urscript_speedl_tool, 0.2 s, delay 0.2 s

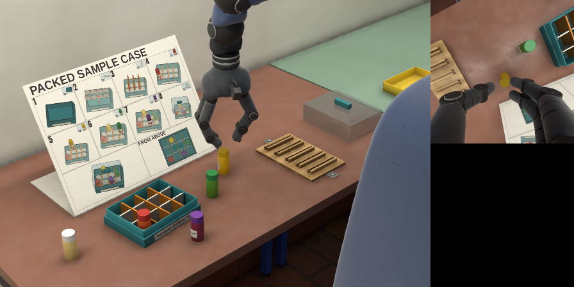R 12 815 1447, -1 100 0, -97 -1 -24, 28, tips 0 -26 176, 15 24 178, -15 25 178. Camera 916, -1 50 87, 100 2 0

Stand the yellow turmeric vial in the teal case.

speedl(in_tool([0.001, 0.002, 0.057, 0.01, -0.03, 0.00]), a=5)
rq_move(208)
set_thumb([0.000, 0.000, 0.000])
set_index([0.000, 0.000, 0.000])
set_middle([0.000, 0.000, 0.000])
